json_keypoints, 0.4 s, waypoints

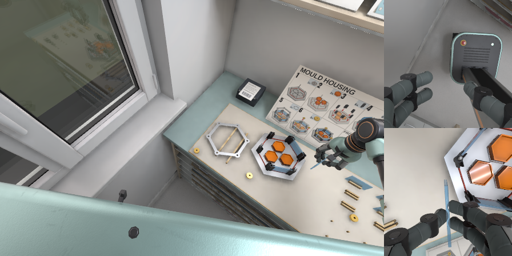R 446 -450 162, 3 2 -100, 78 63 3, 0, tips 0 -8 145, 12 7 146, -12 7 146. L 131 240 107, 0 0 -100, 0 -100 0, 38, tips 0 28 146, 12 -27 147, -12 -27 147. Base. Camera 118 9 826, 51 8 -86, 15 -99 0
{"right": {"points": [442.9, -452.2, 281.7, 438.3, -456.2, 161.5, 453.8, -443.6, 162.1], "thumb": [0.0, -8.4, 144.7], "index": [11.5, 7.4, 145.9], "middle": [-11.5, 7.5, 146.1]}, "left": {"points": [131.2, 239.5, 226.8, 131.2, 210.7, 106.7, 131.2, 269.0, 106.9], "thumb": [0.0, 28.4, 145.7], "index": [11.5, -27.0, 146.6], "middle": [-11.5, -27.0, 146.6]}, "base": [0.0, 0.0, 0.000]}

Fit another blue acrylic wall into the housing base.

{"right": {"points": [459.7, -409.3, 258.3, 457.5, -413.9, 138.0, 468.8, -397.5, 138.8], "thumb": [0.0, 4.1, 138.4], "index": [11.5, -3.4, 141.0], "middle": [-11.5, -3.4, 141.1]}, "left": {"points": [131.3, 239.6, 226.7, 131.2, 210.7, 106.6, 131.2, 269.1, 106.7], "thumb": [0.0, 28.2, 145.6], "index": [11.5, -26.8, 147.0], "middle": [-11.5, -26.8, 147.0]}, "base": [-0.1, 0.1, 0.000]}
